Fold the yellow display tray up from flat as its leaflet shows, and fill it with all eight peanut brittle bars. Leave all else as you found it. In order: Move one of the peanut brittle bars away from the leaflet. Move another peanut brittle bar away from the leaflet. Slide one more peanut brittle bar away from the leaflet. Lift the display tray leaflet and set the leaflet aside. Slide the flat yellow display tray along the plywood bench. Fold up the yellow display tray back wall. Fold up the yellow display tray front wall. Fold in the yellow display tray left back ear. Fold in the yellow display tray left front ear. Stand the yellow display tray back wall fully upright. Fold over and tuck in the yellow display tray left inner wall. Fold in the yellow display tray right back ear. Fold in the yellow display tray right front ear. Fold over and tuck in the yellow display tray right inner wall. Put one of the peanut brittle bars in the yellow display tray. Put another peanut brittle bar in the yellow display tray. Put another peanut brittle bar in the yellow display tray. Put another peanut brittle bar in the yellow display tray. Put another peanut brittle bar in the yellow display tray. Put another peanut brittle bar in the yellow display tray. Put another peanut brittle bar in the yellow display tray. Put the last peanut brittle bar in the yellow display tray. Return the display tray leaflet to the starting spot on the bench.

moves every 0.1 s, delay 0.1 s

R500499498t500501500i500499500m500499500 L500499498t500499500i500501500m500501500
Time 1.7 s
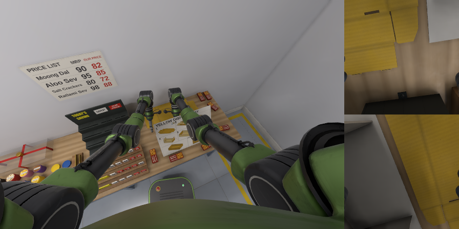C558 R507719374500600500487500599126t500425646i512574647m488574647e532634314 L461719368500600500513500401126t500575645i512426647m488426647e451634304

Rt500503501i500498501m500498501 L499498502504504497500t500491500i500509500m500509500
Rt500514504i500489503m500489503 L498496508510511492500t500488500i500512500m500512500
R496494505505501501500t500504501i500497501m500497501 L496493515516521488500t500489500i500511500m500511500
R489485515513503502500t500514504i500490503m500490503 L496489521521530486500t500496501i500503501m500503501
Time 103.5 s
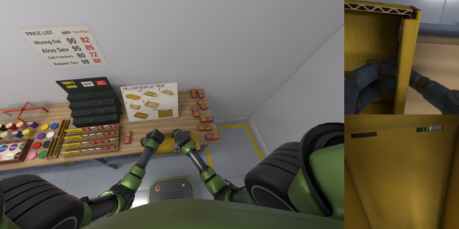C558 R506731332487599498512500401126t500409635i512588637m488587638e561659244 L459735327497599512401499489003t500509642i512489645m488489644e447660244

Rm500501500
Ri500499500
Rt500502500 L499503499
hold
Ri500499500
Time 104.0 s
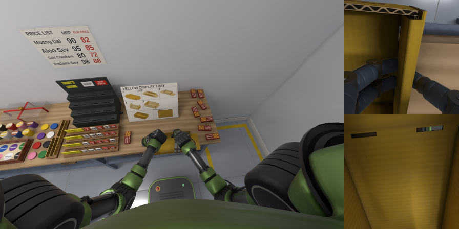C558 R506731332487599498512500401126t500409635i512588637m488587638e561659244 L459735327492599512401493489003t500510642i512489644m488489644e447660246

hold
hold
R500499499t500500501
hold
Ri500501500
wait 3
R500488499
R500476499
R500467499
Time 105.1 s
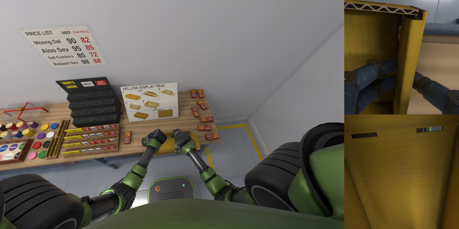C558 R506730332487599498512500401126t500409635i512588637m488587638e561659244 L459735327492599512401493489003t500510642i512489644m488489644e447660246

R499466499i500501499m500503498
R499475499
Rt500499499
Rt500499500i500501500
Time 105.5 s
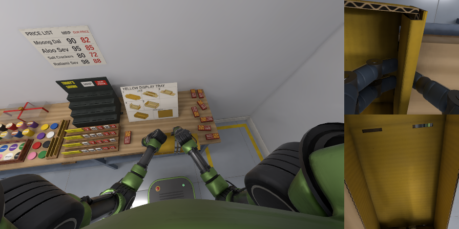C558 R506720332486599499512500401126t500410635i512589637m488589637e561659242 L459735327492599512401493489003t500510642i512489644m488489644e447660246

R500499500
hold
hold
R491497509498501503500t500509506i500492506m500491506
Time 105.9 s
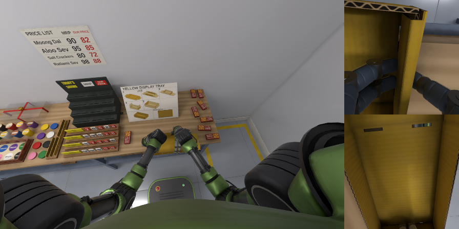C558 R506719332487599498512500401126t500409635i512590636m488590636e561659242 L459735327492599512401493489003t500510642i512489644m488489644e447660246

R483494519497502507500t500514509i500488508m500488508
R475491529495503511500t500514508i500487508m500488508
R472490534494503513500t500513505i500487506m500488506
R468490535494503514500t500512502i500488503m500488503 Lt500484493m500519490
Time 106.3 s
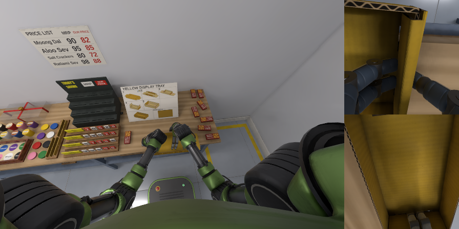C558 R500717338478597495509497400126t500422644i512578644m488579644e558660248 L459735327492599512401493489003t500510642i512489644m488489644e447660246

R467491535494503514500t500507501i500490502m500488502
R464493532493503515500t500506500m500494500
R462495530492503516500t500505500i500495500m500495500
R460497526492503517500t500504501i500497501m500498501
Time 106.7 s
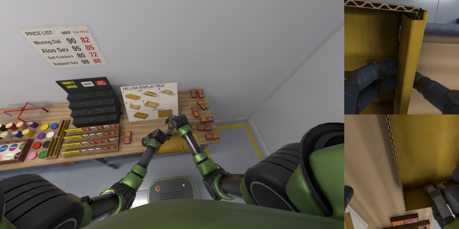C558 R489714350462592488507490401116t500433645i512567647m488566647e551660260 L459735327492599512401493489003t500510643i512490644m488490644e447660246

R458499522492503518500t500514502i500489502m500489502
R456502519492503518500t500503501i500498501m500498501
R456504516491503518500t500509501i500494501m500493501
R459506511492502516500t500494499i500503499m500504499
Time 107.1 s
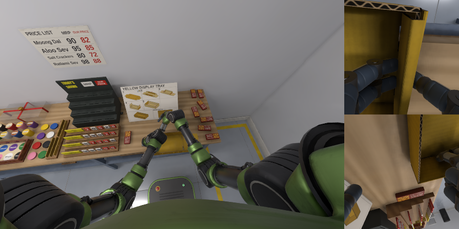C558 R474714357444581481507482402101t500442647i512560648m488560648e545658272 L459735327492599512401493489003t500510643i512490644m488490644e447660245

R463507505493502514500
R469509499495502512500
R474511494496501509500t500497499i500502499m500502499
R478513490496501507500
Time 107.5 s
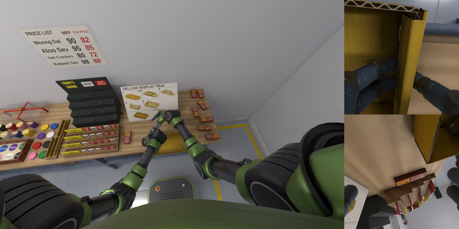C558 R462716358432569476509475404108t500437646i512562647m488563647e541656279 L459735327492599512401493489003t500510643i512490644m488490644e447660245

R481513489497501506500
R487509491498501504500
hold
hold
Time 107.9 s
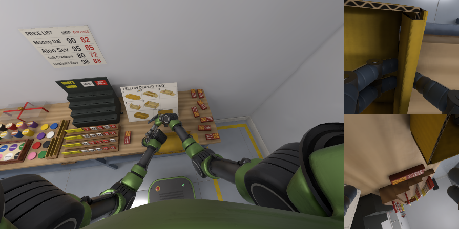C558 R456720355428564474509472404110t500436646i512563647m488563647e539655281 L459735327492599512401493489003t500510643i512490644m488490644e447660245

hold
hold
R500505500
R500510500
R499513500
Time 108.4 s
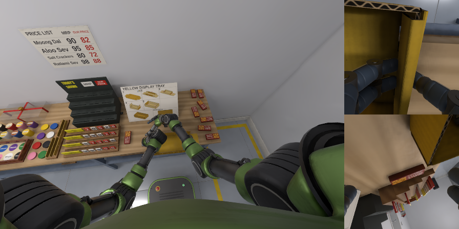C558 R456721355427564474509472404110t500436646i512563647m488563647e539655281 L459735327492599512401493489003t500510643i512490644m488490644e447660245

R499512500
R499511500
R500510499
R500508499
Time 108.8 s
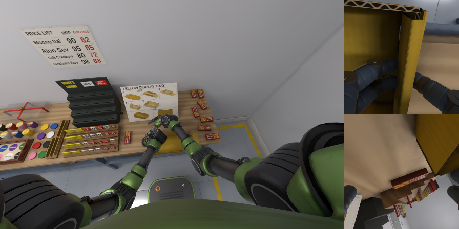C558 R455724356427563474509472405111t500436646i512565646m488563647e538654283 L459735327492599512401493489003t500510643i512490644m488490644e447660245

R501507498i500496501
R501506497
Ri500493502
Ri500492503
Ri500491503
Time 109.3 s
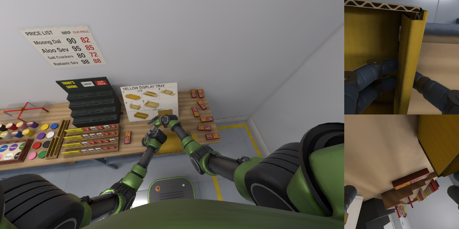C558 R455725356427563473509470405112t500436646i512568645m488563647e537653284 L459735327492599512401493489003t500510643i512490644m488490644e447660246

Ri500490503 Lt500492497i500509496m500510496
Ri500489503 Lt500499500i500501500m500501500
Ri500489503 Lt500501500i500499500m500499500
Ri500488503 Lt500503500i500498500m500498500
Ri500487503 Lt500504500i500497500m500497500
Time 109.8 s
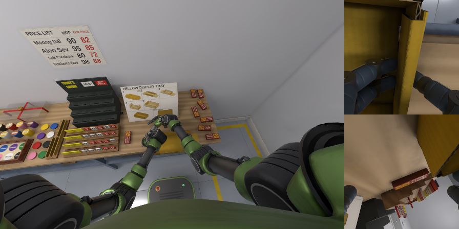C558 R455725356427563473509470405112t500436646i512567646m488563647e537653284 L459735327492599512401493489006t500511643i512488645m488488644e447660246

Li500497500m500497500
Ri500486503 Li500497500m500497500
Ri500485503 Li500497500
Ri500485503
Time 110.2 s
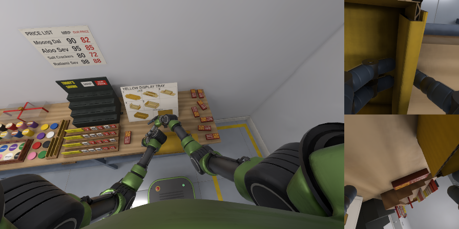C558 R455725356427563473509470405112t500436646i512566646m488563647e537653284 L459735327492599512401493489013t500515643i512485645m488484644e447660246

Ri500484503
R501506497 Lm500501500
R502506497i500484504
R502507498i500483504 L500499499
hold
R502508497i500482504 Li500501501m500502499
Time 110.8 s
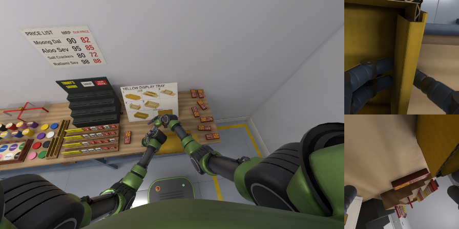C558 R455725356427563473509469405111t500436646i512566646m488563647e537653284 L459735327492599512401493489014t500515643i512483644m488483645e447660246

Ri500481504 L500499500
Ri500480504 Li500501500
Ri500479504 L500499500i500501500
Ri500478504 Li500501499
Lm500502499
Ri500477504 Li500502499
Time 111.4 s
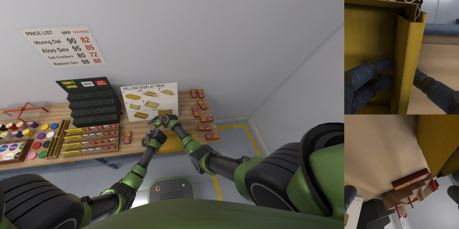C558 R455726356427563473509468405112t500436646i512566646m488563647e537653285 L459735327492599512401493489014t500515643i512484645m488484644e447660246

Ri500477503
Ri500476503 Lt500501502i500497501m500496502
R502509497 Li500496502m500495503
Ri500476503 L499499500t500499502
R502510497i500475503 Lt500497501m500498501
Lt500496500m500499500
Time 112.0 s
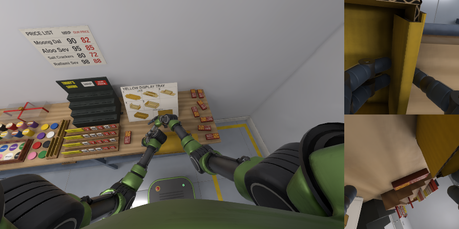C558 R455726357427562472508468406111t500436646i512566646m488563647e537653286 L459735327492599512401493489018t500516645i512480647m488480647e447660246

R502510497 Lt500495500
Ri500473504 Lt500495500
Lt500495500
Ri500472504 Lt500497500
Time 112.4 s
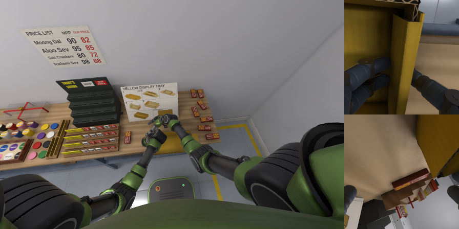C558 R455726357427562472508468406112t500436646i512566646m488563647e537653286 L459735327492599512401493489013t500510646i512479647m488479647e447660246

Ri500471504 Lt500496498i500505499m500504499
L500501500t500491495i500509497m500509497
Ri500470504 Lt500488493i500512496m500512496
Lm500510497
Ri500469504 Lt500489495
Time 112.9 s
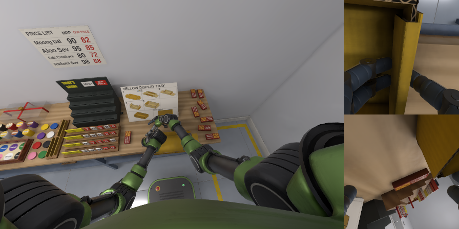C558 R456726357427562472508467406112t500436646i512566646m488563647e537653286 L459735327492599512401493489007t500507644i512483646m488483645e447660246

Ri500468504 Li500507498
hold
Ri500467504
R502504496i500467504
R502495496i500466504
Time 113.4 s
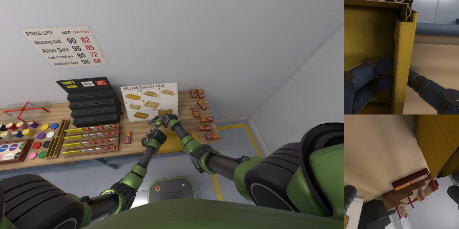C558 R456726357427562472508467406111t500436646i512566646m488563647e537653286 L459735327492599512401493489004t500506644i512484645m488484645e447660246

R503490496
R504491498i500469502
Ri500476501
R503500500i500485500
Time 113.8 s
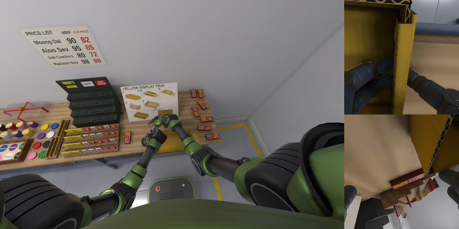C558 R456723355427563473509469405103t500436646i512549650m488563647e538654283 L459735327492599512401493489004t500506644i512484645m488484645e447660246

R503505499i500492500
R503509499i500496499
R503513499i500499499
R503516498i500500499 Lt500490496i500509498m500507498
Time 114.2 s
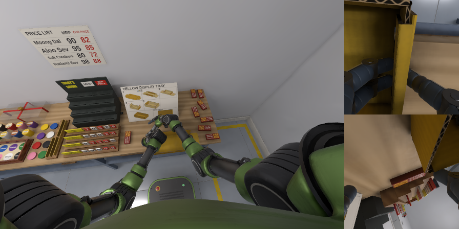C558 R457723356427563474509471405102t500436646i512548649m488563647e539655282 L459735327492599512401493489004t500506644i512484646m488484645e447660245

R503516497i500501500
Ri500500501
R504513494i500499501
Ri500499501
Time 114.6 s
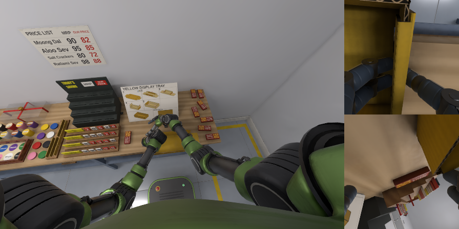C558 R456725357426562474508470405107t500436646i512556647m488563647e538654284 L459735327492599512401493489004t500506644i512484646m488484646e447660245

Ri500499501
Ri500499501
R504510491i500500501
R504502490 Lt500494497i500507497m500506498
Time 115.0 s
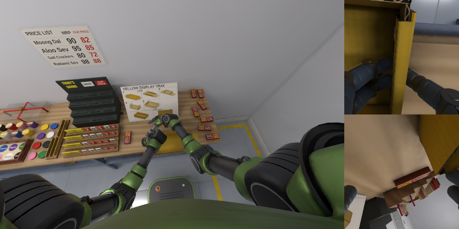C558 R456725357426562473508469405108t500436646i512560647m488563647e537653285 L459735327492599512401493489004t500505644i512484646m488484646e447660245

R504495489i500501501 Lt500495498i500506498m500505499
R505492488 Lt500496498i500505498m500504499
R505492489i500505500
R504495493i500505500 L500499500t500497499
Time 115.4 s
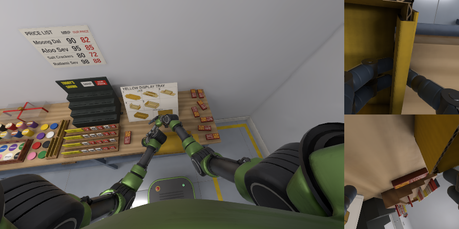C558 R457724356427563474508469405107t500436646i512557648m488563647e539655281 L459735326492599511401493489005t500506644i512484646m488483646e447660245

R502498496i500504499 Li500504499m500503499
Ri500502499
Lt500495498
hold
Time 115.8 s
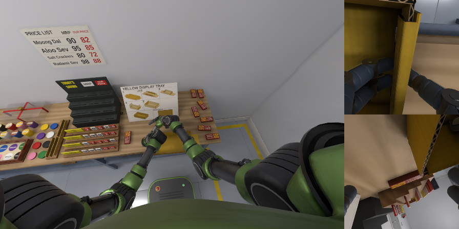C558 R458723354427564474509472405110t500436646i512563647m488563647e540656279 L459735326492599512401493489006t500507645i512484646m488483646e447660245

hold
R500503499 Lt500496498
R499505499
R499507499
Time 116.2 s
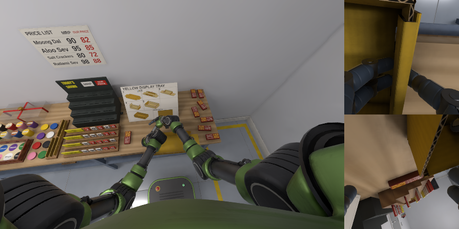C558 R458723353427564474509472404110t500436646i512563647m488563647e540656279 L459735326492599512401493489005t500506645i512484646m488483646e447660245

R500508498
R501510498
R501511497i500497501
R501512496i500495501
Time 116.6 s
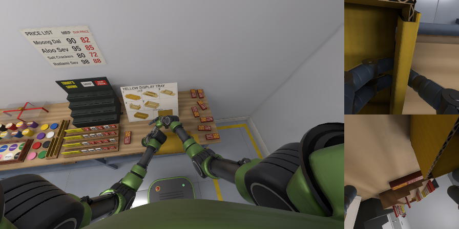C558 R458725354427563474509471405112t500436646i512567645m488563647e539655281 L459735327492599512401493489005t500507645i512484646m488483646e447660245

R502512494i500493502
Ri500491502 L500499499
Ri500489503
Ri500488504
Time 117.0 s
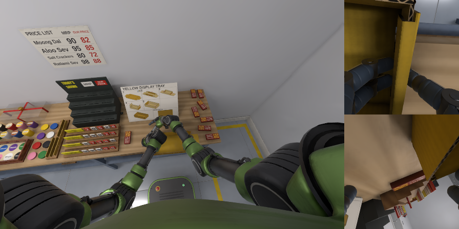C558 R458726355427562473509469405113t500436646i512569644m488563647e539654282 L459735327492599512401493489005t500506644i512483646m488483646e447660245

Ri500487504
Ri500486504
Ri500485504
Ri500484504 Lt500498499i500503499m500502499
Ri500483505 Lt500499500i500501500m500501500
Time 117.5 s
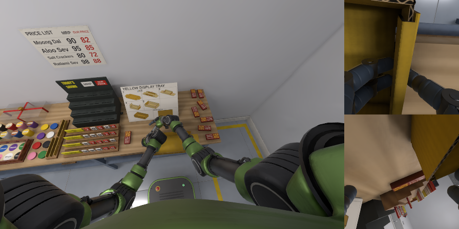C558 R458726355427562472508468406113t500436646i512569645m488563647e539654282 L459735327492599512401493489006t500506644i512483646m488483646e447660245

Ri500482505 Lt500501500i500499500m500499500
Ri500481505 Lt500502500i500497500m500498500
R501510494i500480504 Lt500504500i500496500m500496500
Ri500479504 Lt500507500i500495500m500494500
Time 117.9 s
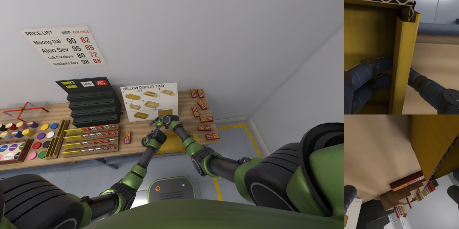C558 R458726355427562472509468406112t500436646i512568646m488563647e539654283 L459735327492599512401493489010t500508645i512481646m488481646e447660245

Ri500478504 Lt500512500i500495500
Ri500477504 Li500498500m500498500
Ri500476504 Lt500507500i500502500m500502500
Li500502500
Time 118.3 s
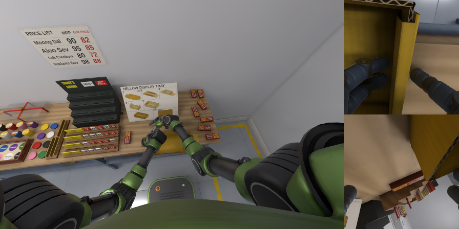C558 R458726355427562472509467406112t500436646i512568646m488563647e538654283 L459735327492599512401493489025t500520645i512477646m488476646e447660245

Ri500475504
Ri500474504
Ri500473504
Ri500472504
R501508495 L500499500
R501501496i500471504
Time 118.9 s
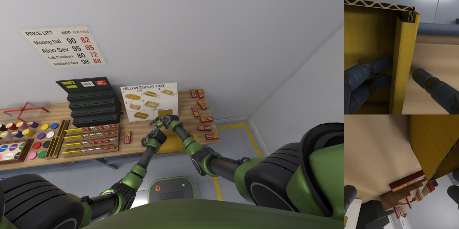C558 R458726355427562472509467406112t500436646i512567646m488563647e538654283 L459735327492599512401493489025t500522645i512479646m488479646e447660246

R501493497i500470503
R502483500 L500498499
R503478503i500474502 L500498499
R503482502i500486501
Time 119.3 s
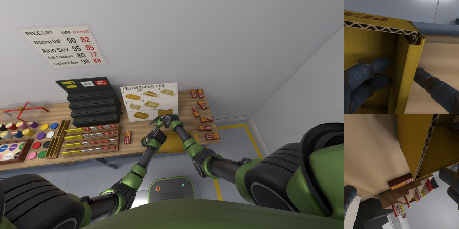C558 R459722354428563473509469405101t500436646i512546649m488563647e540655281 L459734327492599512401493489025t500522645i512479646m488479646e447660245

Ri500511500 L500499499
Ri500521498
Ri500521497
Ri500513498
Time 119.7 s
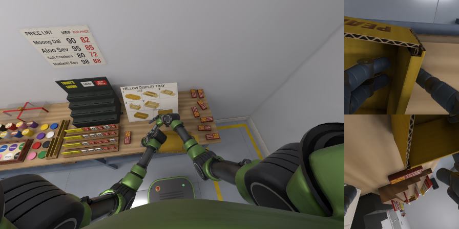C558 R459719354427564474509472405105t500436646i512553649m488563647e541656278 L459734326492599512401493489025t500522645i512479646m488479646e447660245

Rt500502500i500502499m500499500
R510495501t500510500i500490499m500490500 L500490499
R524489503t500512500m500488500 L500476499
R540482505498505498500t500512500i500489500m500488500 L502463499499501497500
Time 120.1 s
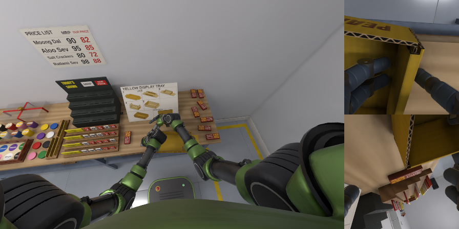C558 R460719355427564474509472404103t500439646i512557647m488560647e541656278 L459733326492599512401493489025t500522645i512479646m488479646e447660244

R552478504495512494500t500512500i500488500m500488500 L504457499499503493500
R557478503491520490500t500512500i500488500m500488500 L510460500497506484500
R556481501488528486500t500512500i500489500m500488500 L517466501495509474500
R554484500485533485500t500505500i500495500m500495500 L530477508494509468500
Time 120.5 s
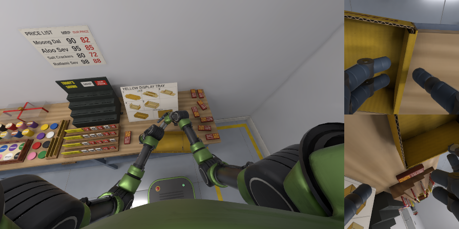C558 R475712356428567479497467405072t500455646i512543646m488545647e547658272 L460721326500599510400500492025t500522645i512479646m488479646e446660242

R553487501482535485500t500504500i500497500m500495500 L543488516495508466500
R553491501480536486500t500504500i500497500 L547502520496505471500
R553494502479536488500t500501500i500499500m500499500 L543515519496503478500
R553498501478536490500t500501500m500498500 L533526514498501486500
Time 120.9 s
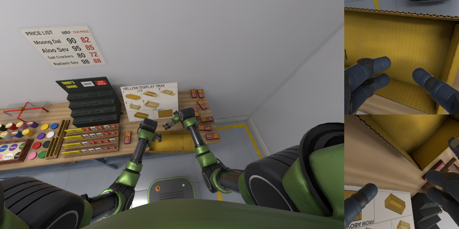C558 R493708358435575492457454422058t500462646i512537647m488538647e550659267 L473716331535593503406535499025t500522645i512479646m488479646e447660246

R553502501477536493500 L522534509499500493500
R553506500476536495500m500499500 L514535504
R553508500476536498500 L508533502
R550510500478534500500 L504529500
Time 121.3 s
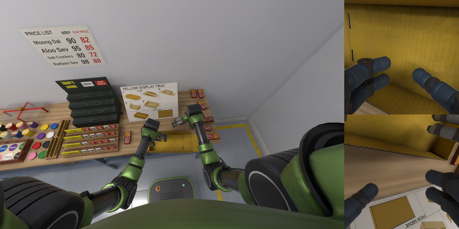C558 R513709358440580498425443465056t500463646i512536647m488536647e551659268 L483727335546589500411546499025t500522645i512479646m488479646e448659252

R545511500480530501500 L502526500
R533508500485522501500 L501518499
L500510499
R507502499 Lt500504502
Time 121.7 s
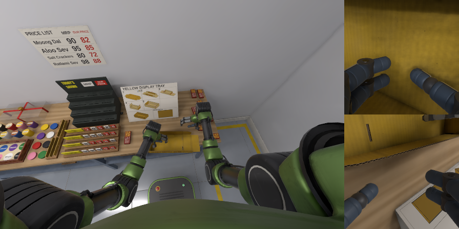C558 R526712359439579501421439504056t500463646i512536647m488536647e553658272 L483734335546589501411546499022t500518643i512479646m488479646e449659254

Lt500506503
Lt500508504
Lt500509504
R500504500 Lt500511504
R500518500 Lt500512504
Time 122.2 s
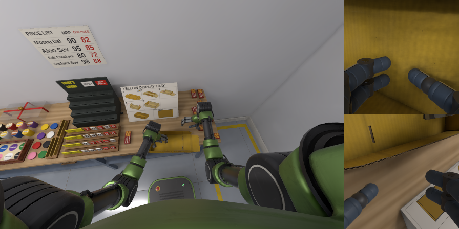C558 R528712359439579501421439506056t500463646i512536647m488536647e553658273 L483734335546589501411546499020t500516643i512479646m488479646e449659254

R500530499 Lt500513504
R499536493500499501500 Lt500514505
R498532484499499501500 Lt500515505
R497521472497501500500 Lt500516505
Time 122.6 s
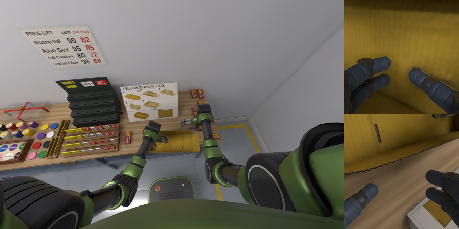C558 R527719359439579501421439506056t500463646i512536647m488536647e553658273 L483734336546589501411546499021t500517644i512479646m488479646e449659254

R493510464495502500500 Lt500516505
R486503462493504500500 Lt500517504
R476501466492505500500 Lt500518504
R467501476492506500500 Lt500518504
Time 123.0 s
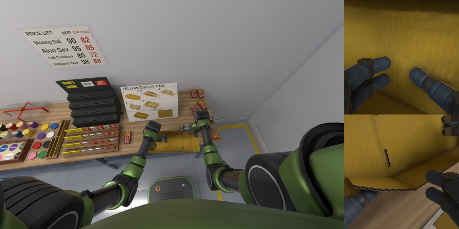C558 R525725349438579498422439510056t500463646i512536647m488536647e553659266 L483734336546589501411546499022t500518645i512479646m488479646e449659254

R461500488493506500500 Lt500519504
R459500502495506500500 Lt500519504
R461500514496505500500 Lt500520504
R467499524499504500500 Lt500521504
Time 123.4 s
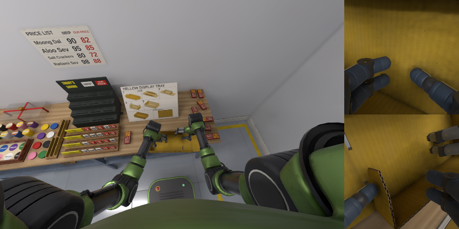C558 R513726343439579496422440520057t500463646i512536647m488536647e552660265 L483734336546589501411546499022t500519645i512479646m488479646e449659255

R475499526500503500500
R485499519 Lt500522504
hold
R498500504t500501499 Lt500523504
